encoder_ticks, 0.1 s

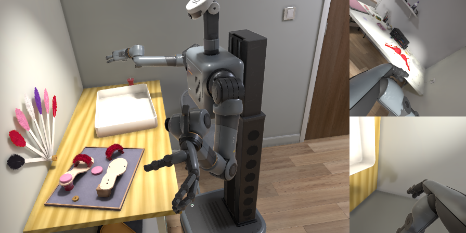R joints -31 61 32 101 11 -33 -7, 432 -769 249, 17 -89 -43, 98 11 16, 96, tips 17 -13 122, 29 106 123, 6 107 125, -13 40 66. L joints 6 13 35 139 -18 -85 115, 397 582 344, 92 33 -19, 37 -88 31, 96, tips 17 13 122, 29 -106 123, 6 -107 125, -18 -107 121. Torso joints 632. Base. Camera 457 1079 815, -18 -85 -50, -97 25 -8
1697,2747,2408,3196,2170,1668,1972,96,17,-13,122,29,106,123,6,107,125,-13,40,66,2111,2198,2450,3627,1848,1084,3354,96,17,13,122,29,-106,123,6,-107,125,-18,-107,121,632,0,0,2048

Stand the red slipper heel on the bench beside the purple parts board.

1703,2767,2403,3160,2292,1597,2062,96,17,-13,122,29,106,124,6,107,125,-13,40,66,2110,2198,2450,3627,1848,1085,3354,96,17,13,122,29,-106,124,6,-107,125,-18,-107,121,633,0,0,2048
